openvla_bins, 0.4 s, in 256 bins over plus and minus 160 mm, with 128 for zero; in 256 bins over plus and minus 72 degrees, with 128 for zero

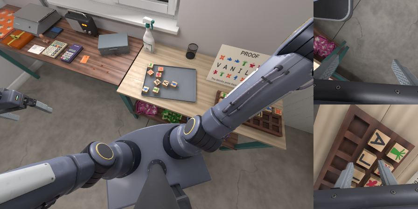R 478 -17 693, 0 41 91, -25 -88 40, 49. L -478 36 438, 0 41 91, -97 23 -10, 110. Base. Head -14 66. Camera 709, 0 -41 -91

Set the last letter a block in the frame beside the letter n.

50 101 141 128 111 89 114 128 128 128 128 128 128 255 128 128 128 128 128
